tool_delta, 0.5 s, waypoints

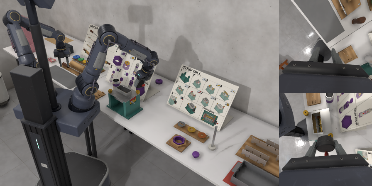R -1 914 1431, -33 91 24, 71 8 70, 57. L -559 951 1747, 1 100 0, 99 -1 11, 40. Base. Camera 1148, 0 57 82, 100 0 0

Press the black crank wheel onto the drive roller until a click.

R437463568504562496490 L500501500 B500500500
